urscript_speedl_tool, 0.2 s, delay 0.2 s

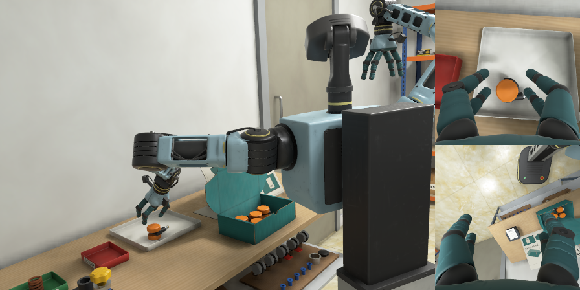R 571 67 1325, 0 100 0, -93 0 -38, 112, tips 19 -66 131, 19 66 131, -19 66 131, -19 -66 131. L -288 513 1302, -43 83 36, 64 0 77, 58, tips 19 37 131, 19 -37 131, -19 -38 131, -19 37 131. Base. Camera 607, -2 20 98, 100 7 0

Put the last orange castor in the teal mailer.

speedl(in_tool([0.000, 0.000, 0.000, 0.00, 0.00, 0.00]), a=5) # right
rq_move(0) # right
set_thumb([0.000, 0.000, 0.000]) # right
set_index([0.000, 0.000, 0.000]) # right
set_middle([0.000, 0.000, 0.000]) # right
set_ring([0.000, 0.000, 0.000]) # right
speedl(in_tool([-0.017, -0.001, 0.027, 0.00, 0.00, 0.00]), a=5) # left
rq_move(121) # left
set_thumb([0.000, 0.000, 0.000]) # left
set_index([0.000, 0.000, 0.000]) # left
set_middle([0.000, 0.000, 0.000]) # left
set_ring([0.000, 0.000, 0.000]) # left
set_base([0.000, 0.000, 0.00])
